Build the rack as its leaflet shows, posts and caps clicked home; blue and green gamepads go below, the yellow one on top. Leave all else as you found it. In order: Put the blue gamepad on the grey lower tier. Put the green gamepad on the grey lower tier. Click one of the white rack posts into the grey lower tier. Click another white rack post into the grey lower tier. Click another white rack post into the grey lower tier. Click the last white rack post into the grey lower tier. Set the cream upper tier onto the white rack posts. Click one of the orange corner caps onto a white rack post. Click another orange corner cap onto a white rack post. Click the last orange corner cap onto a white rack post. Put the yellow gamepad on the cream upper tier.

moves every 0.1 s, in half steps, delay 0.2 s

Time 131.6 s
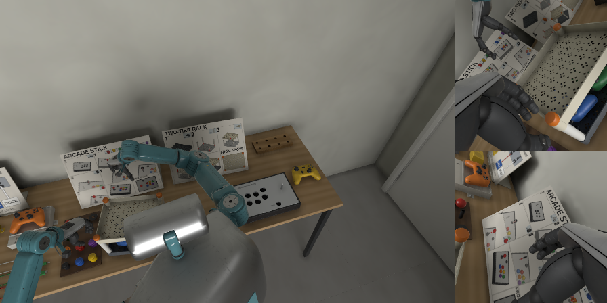C549 R378740431499600499412500548089t515494625i521599626m504599625e463727431 L356745356500600501481501402034t515478624i521429625m504429625e348723266

R579480591499510498500 L479498466500468500500
R579480591500510500500 L477498467500466500500
R580478593500510500500 L477498467500466500500
R580478593500510500500 L479498466498468501500
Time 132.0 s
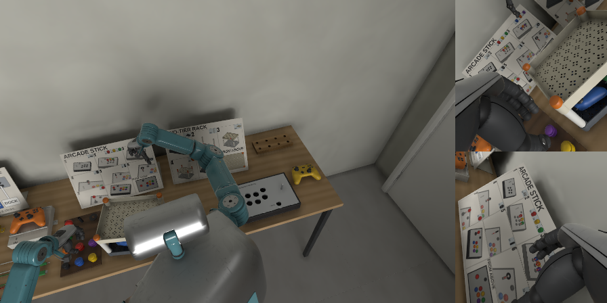C549 R397735453500600499417500555089t515495625i521599626m504599625e481726438 L351745348500600501509501400034t515478624i521429625m504429625e350722255

R579480591500512500500e555480512 L479498466498468501500
R579480591502512499500 L479496466500466500500e509486471
R579480591500510497500 L480496468499468498500e509486474
R579478591500510500500 L482496471499472498500
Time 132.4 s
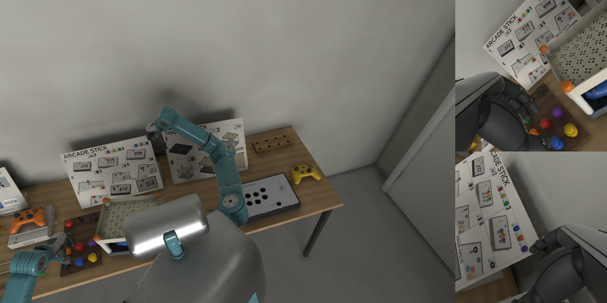C549 R412731470499600499421500561089t515495625i521599626m504599625e490723441 L347744342500600501530501405034t515478624i521429625m504429625e351721250

R576480586500510500500 L484498477500476500500
R561486569502508499500 L487498482500482500500
R543488550502506499500 L491500487500486500500
R521494527 L495500493
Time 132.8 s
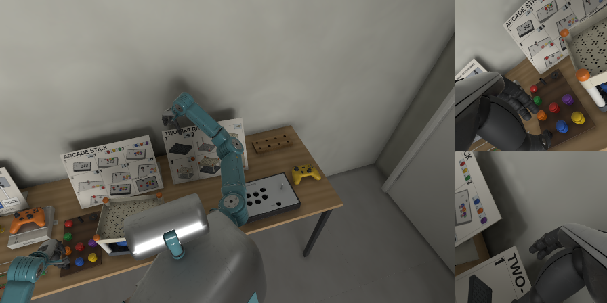C549 R429727489500600499425500567089t515495625i521599626m504599625e497718441 L343743336500600501550500413034t515478624i521429625m504429625e353719245

hold
R500502500
hold
L500500500 B499499499
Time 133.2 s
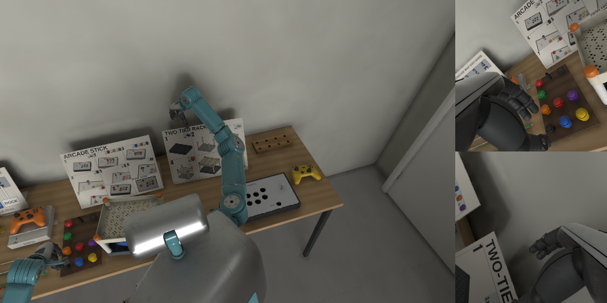C549 R435725496500600499427500568089t515495625i521599626m504599625e498716442 L342743334500600501555501416034t515478624i521429625m504429625e353718244

R500500500 B495497490
B487494474
B478490457
B471487445
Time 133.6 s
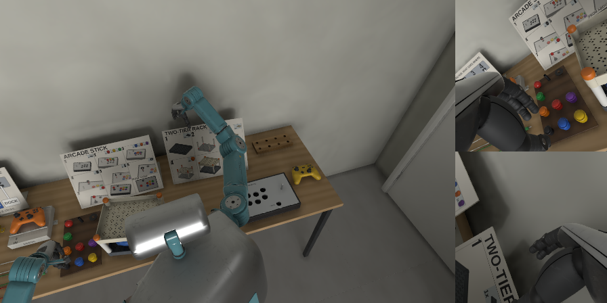C549 R440725496500600500429501570089t515495625i521599626m504599625e501716441 L344743337501600501553500415034t515478624i521429625m504429625e354718245

B467486439
B468487439
B472488446
B478490458
